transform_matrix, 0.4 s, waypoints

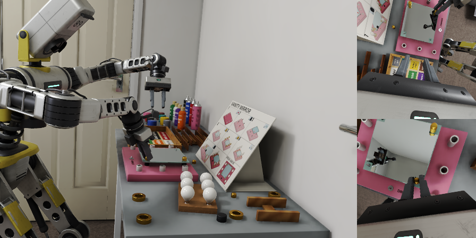R 467 26 64, 30 38 -88, 78 -62 0, 15. L 428 305 209, 18 -44 -88, -93 -37 0, 36. Base. Camera 762 -1142 430, -16 97 -18, 98 18 8
right matrix: 0.545 0.783 0.300 0.467 0.687 -0.622 0.376 0.026 0.481 0.001 -0.877 0.064; gripper: 0.015
left matrix: 0.330 -0.927 0.176 0.428 -0.814 -0.374 -0.444 0.305 0.477 0.003 -0.879 0.209; gripper: 0.036
base: 0.000 0.000 0.000

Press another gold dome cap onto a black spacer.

right matrix: 0.547 0.782 0.298 0.468 0.687 -0.623 0.374 0.025 0.478 0.000 -0.878 0.066; gripper: 0.035
left matrix: 0.330 -0.927 0.176 0.428 -0.815 -0.374 -0.443 0.304 0.477 0.003 -0.879 0.209
